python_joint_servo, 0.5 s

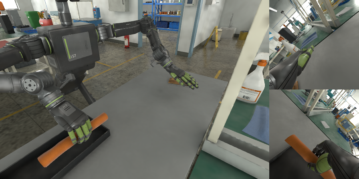R joints 86 64 -87 103 -109 56 -152, 538 -289 883, 1 0 -100, 96 26 1, 25, tips 17 23 125, 21 65 126, 3 62 126, -12 59 122, -28 57 109. L joints 104 46 -124 91 47 -39 77, 633 264 850, 20 1 -98, -98 -3 -20, 28, tips 56 -104 74, 26 -140 101, 4 -153 102, -18 -145 98, -40 -122 85. Torso joints 333. Base. Camera 912 -425 1286, -56 63 -53, 76 66 -1
right.servo_j([1.496, 1.125, -1.513, 1.793, -1.896, 0.971, -2.651])
right.gripper.move(0.025)
right.move_thumb(0.017, 0.023, 0.125)
right.move_index(0.021, 0.065, 0.126)
right.move_middle(0.003, 0.062, 0.126)
right.move_ring(-0.012, 0.059, 0.122)
right.move_little(-0.028, 0.057, 0.109)
left.servo_j([1.810, 0.796, -2.159, 1.585, 0.816, -0.687, 1.338])
left.gripper.move(0.028)
left.move_thumb(0.056, -0.104, 0.074)
left.move_index(0.026, -0.140, 0.101)
left.move_middle(0.004, -0.153, 0.102)
left.move_ring(-0.018, -0.145, 0.098)
left.move_little(-0.040, -0.122, 0.085)
torso.move(0.333)
base.move(0.000, 0.000, 0.000)

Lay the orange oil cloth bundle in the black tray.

right.servo_j([1.452, 1.268, -1.503, 1.788, -1.804, 0.902, -2.830])
right.gripper.move(0.010)
right.move_thumb(0.019, 0.064, 0.109)
right.move_index(0.020, 0.044, 0.118)
right.move_middle(0.004, 0.051, 0.121)
right.move_ring(-0.012, 0.053, 0.120)
left.servo_j([1.809, 0.795, -2.159, 1.583, 0.817, -0.686, 1.337])
left.move_index(0.027, -0.142, 0.098)
left.move_little(-0.039, -0.122, 0.085)
